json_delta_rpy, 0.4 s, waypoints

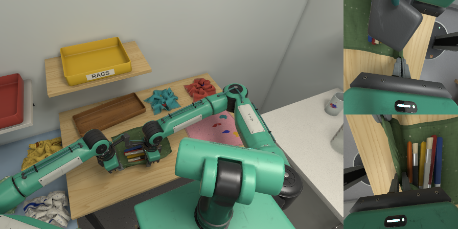R 448 48 22, 0 18 -98, 100 -1 0, 9. L 445 169 73, -1 -23 -97, -100 0 1, 3. Base. Camera -68 157 921, 61 -27 -74, -39 -92 1

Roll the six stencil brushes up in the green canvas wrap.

{"right": {"position": {"x": -1.5, "y": -34.2, "z": -0.1}, "rotation": {"roll": -2.1, "pitch": 0.0, "yaw": 0.0}, "grip": 0.09}, "left": {"position": {"x": -0.6, "y": -0.7, "z": 0.2}, "rotation": {"roll": 2.8, "pitch": -0.3, "yaw": 0.0}, "grip": 0.03}}
